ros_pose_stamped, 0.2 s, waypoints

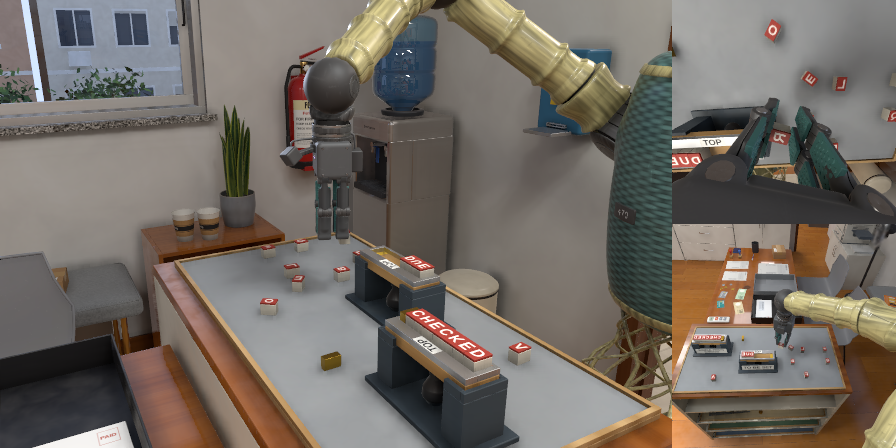R 740 22 139, 1 0 -100, 2 -100 0, 25. Camera 837 962 445, -10 -95 -31, -99 11 -1
pose: {position: {x: 0.7404, y: 0.0217, z: 0.1392}, orientation: {x: -1.000, y: -0.009, z: -0.003, w: 0.001}}
gripper: {position: 0.0247}

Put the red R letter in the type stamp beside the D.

pose: {position: {x: 0.7118, y: 0.0421, z: 0.1480}, orientation: {x: -0.984, y: 0.177, z: -0.003, w: 0.000}}
gripper: {position: 0.0000}
